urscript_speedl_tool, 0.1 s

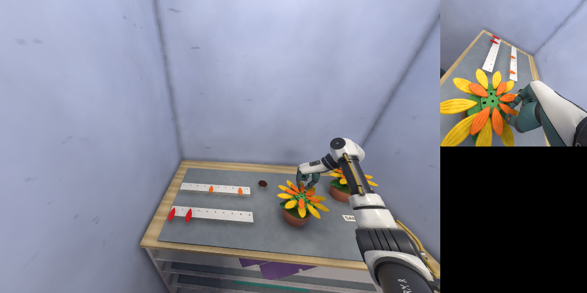R 373 502 468, -3 100 -7, -91 0 41, 4, tips 16 32 124, 16 59 126, 7 44 67, -10 41 60, -21 40 54. Base. Head -10 31. Camera 678, 0 53 85, 100 0 0

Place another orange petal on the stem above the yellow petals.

speedl(in_tool([0.000, 0.000, 0.000, 0.00, 0.00, 0.00]), a=5)
rq_move(236)
set_thumb([-0.001, -0.027, 0.000])
set_index([-0.005, 0.027, 0.000])
set_middle([0.000, 0.000, 0.000])
set_ring([0.000, 0.000, 0.000])
set_little([0.000, 0.000, 0.000])
set_base([0.000, 0.000, 0.00])
set_head([0.00, 0.00])
